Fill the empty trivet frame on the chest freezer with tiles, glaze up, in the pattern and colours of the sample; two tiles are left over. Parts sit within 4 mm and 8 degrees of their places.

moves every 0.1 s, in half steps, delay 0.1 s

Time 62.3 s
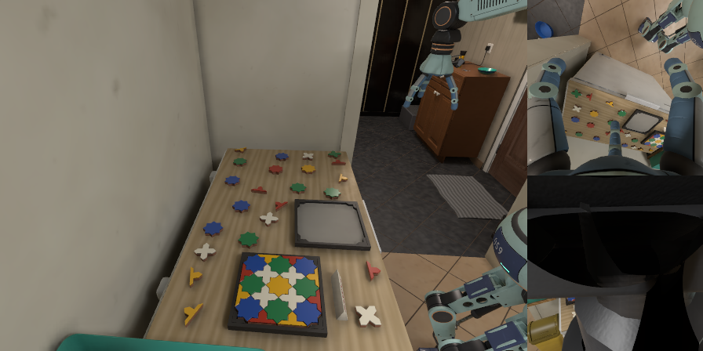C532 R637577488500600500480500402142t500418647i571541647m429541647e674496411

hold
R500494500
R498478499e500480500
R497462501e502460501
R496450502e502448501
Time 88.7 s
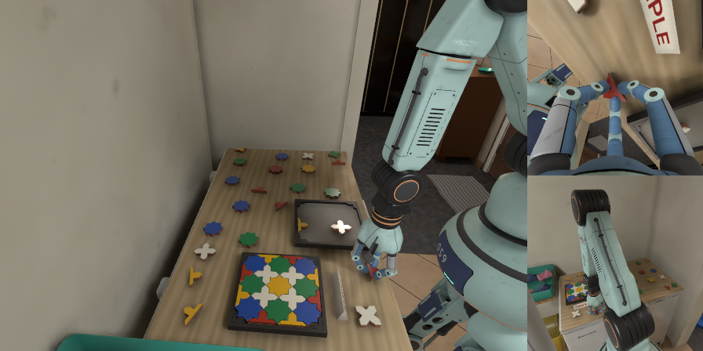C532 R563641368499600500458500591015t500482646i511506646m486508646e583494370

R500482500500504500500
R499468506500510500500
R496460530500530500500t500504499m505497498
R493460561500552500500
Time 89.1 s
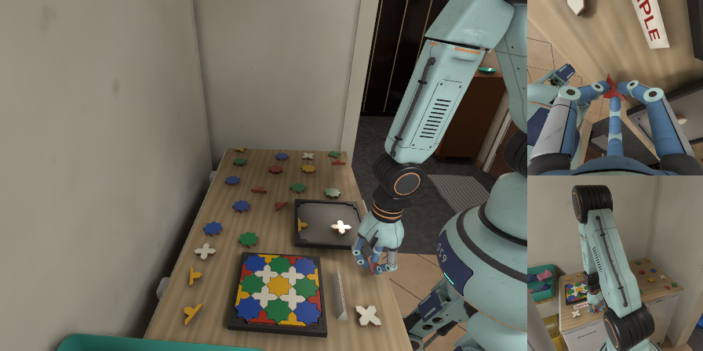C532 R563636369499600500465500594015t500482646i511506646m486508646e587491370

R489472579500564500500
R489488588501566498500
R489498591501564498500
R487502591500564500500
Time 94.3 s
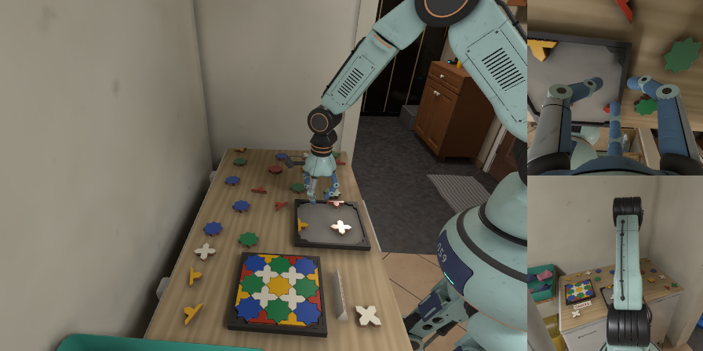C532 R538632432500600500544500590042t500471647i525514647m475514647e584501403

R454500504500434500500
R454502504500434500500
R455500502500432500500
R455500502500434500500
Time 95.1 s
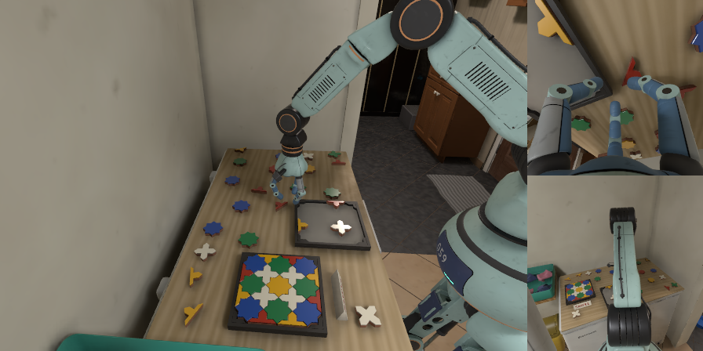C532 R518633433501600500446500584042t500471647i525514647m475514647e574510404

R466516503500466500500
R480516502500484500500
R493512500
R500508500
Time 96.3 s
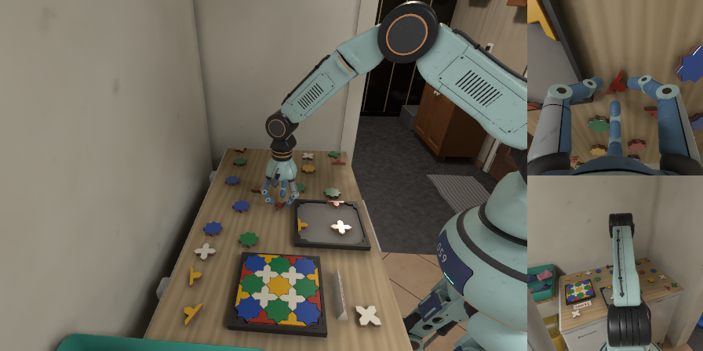C532 R512637434500600500430500571042t500471647i525514647m475514647e570516405

R501522498t500506500i496498500m505497500
R500518500t500506500i496497500m505497500
Rt500506500i496497500m505497500
Rt500506500i496497500m505497500
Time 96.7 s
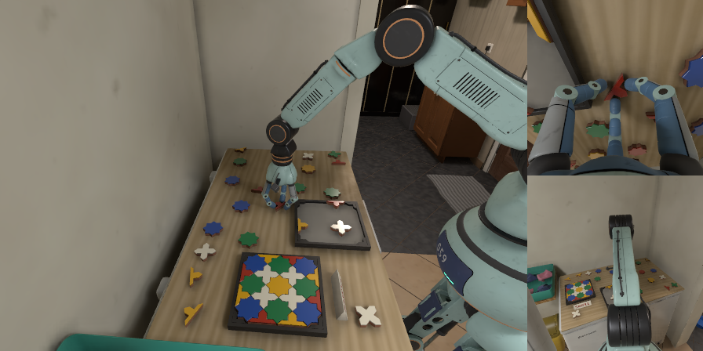C532 R512640434500600500429500571029t500479647i521512647m481511647e568518405

Rt500506500i496498500m505497500
Rt500506500i496498500m505497500
Rt500506500i495498500m506497500
Rt500502499i498499499m503498498
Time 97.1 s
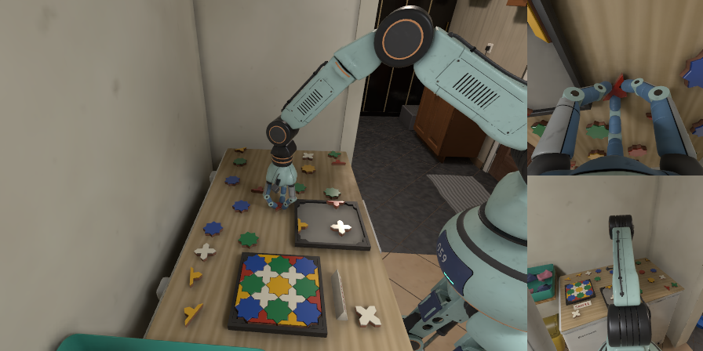C532 R512641434500600500429500571017t500486647i516509647m486508648e568518405

Rt500504497i494497497m507496496
Rm507496495
Rt500505498
Ri494497497m506497497
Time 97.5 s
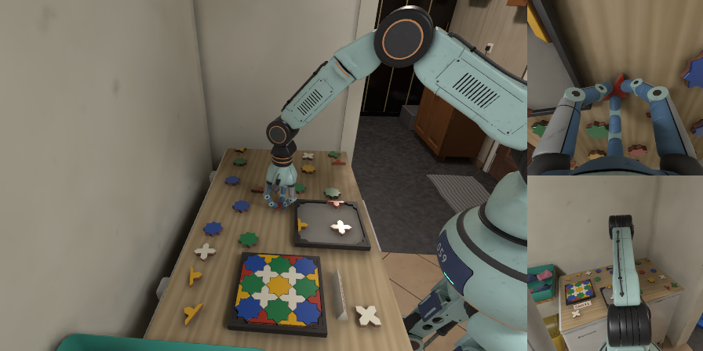C532 R512641434500600500429500571015t500487647i516509647m487507647e568518405

hold
hold
R500484500
R504468498500496500500
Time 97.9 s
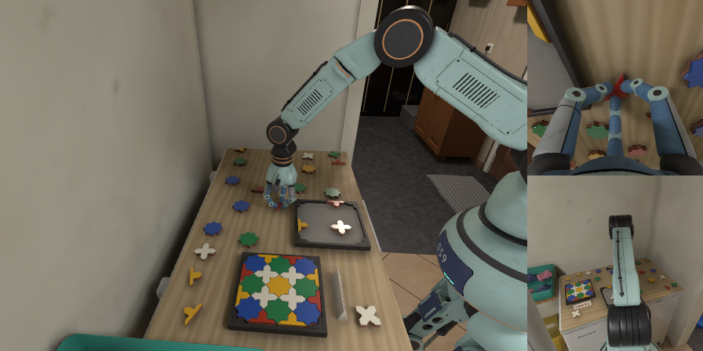C532 R512641434500600500429500571014t500488647i516509647m487508647e568518405

R524456486500486500500
R548456472500476500500
R566470462500472500500
R574486455500470500500
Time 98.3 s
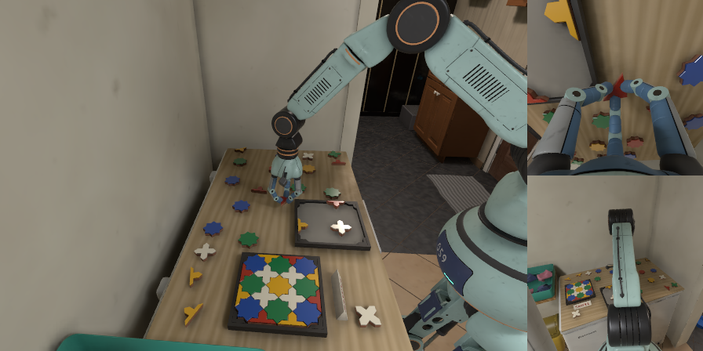C532 R517633431499600501423499564014t500488647i516509647m487508647e574510402

R577496454500470500500
R578498457498470499500
R579500455498470499500
R577500454500472500500
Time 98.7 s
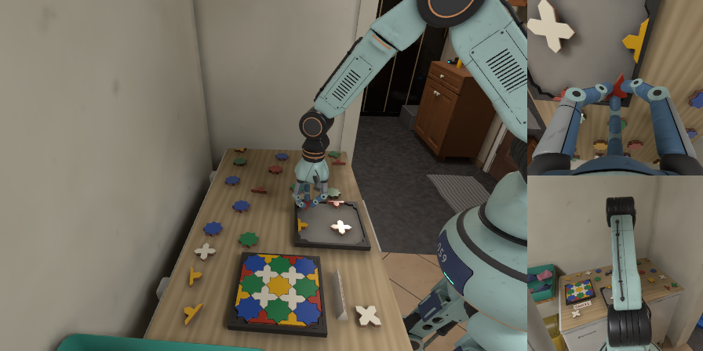C532 R534631421499600500410499544014t500488647i516509647m487508647e582499397

R577500454501472498500
R579500455499472497500
R579500455498470499500
R576500456500472500500
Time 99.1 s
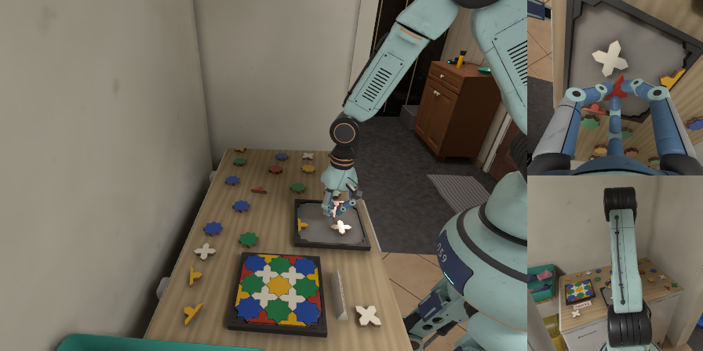C532 R551631410499600500403499524014t500488647i516509647m487508647e589492392

R562502464500478500500
R548504472498486499500
R527508485499494497500
R507510495
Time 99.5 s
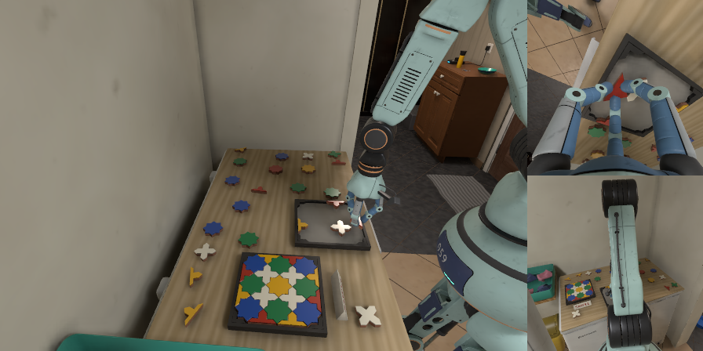C532 R565631402498600500400498507014t500488647i516509647m487508647e595488389

hold
hold
hold
hold
hold
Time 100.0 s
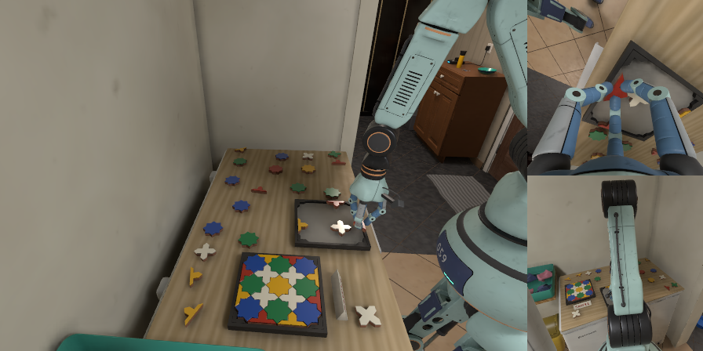C532 R566633402499600500400499507014t500488647i516509647m487508647e594489389

hold
R500502500
hold
R500500500
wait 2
R501502503498498499500
R501506503494498499500
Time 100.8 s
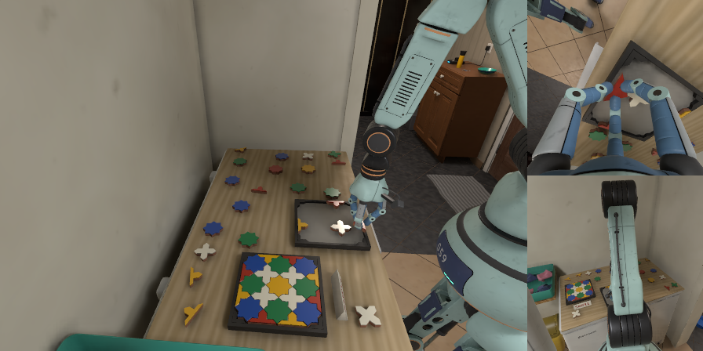C532 R566633402499600500400499507014t500488647i516509647m487508647e594489389

R499508502
R499508502
R500508500
R500510500
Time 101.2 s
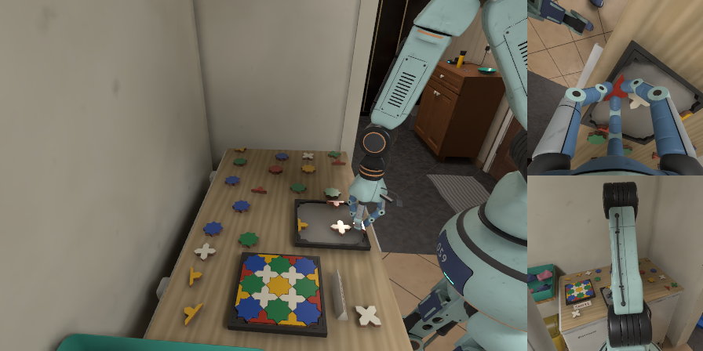C532 R566634402500600497400500506014t500488647i516509647m487508647e592490391

R500510500
R500510500
hold
R500500500
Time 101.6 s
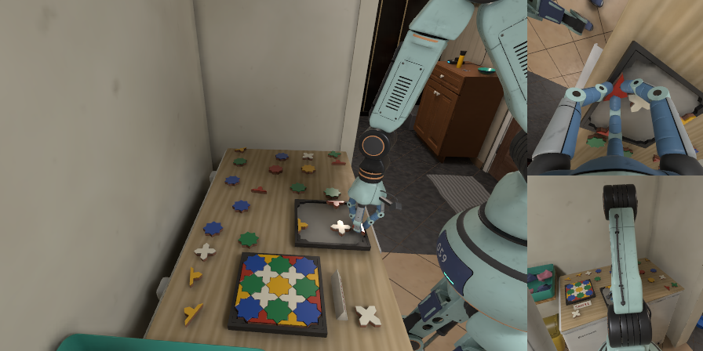C532 R566636402500600497400500506014t500488647i516509647m487508647e590492391

hold
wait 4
Rt500504498m505497498
Rt500502499i497499499m503499499
Rt500499500i501500500m500500499
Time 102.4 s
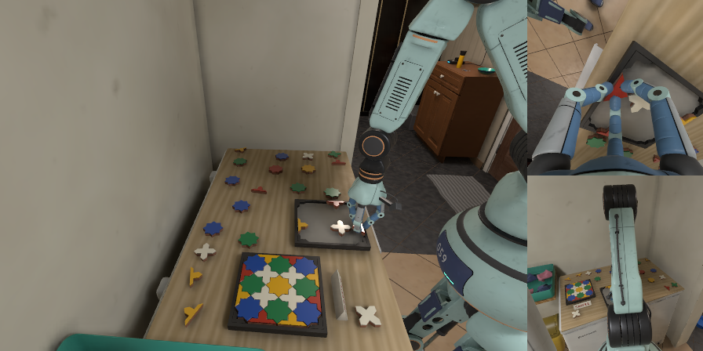C532 R566636402500600497400500506014t500488647i516509647m487508647e591492391

Rt500497500i502501500m498501500
Rt500495500i504502500m496502500
Rt500489500i507504500m493504500
Rt500491500i505503500m495503500
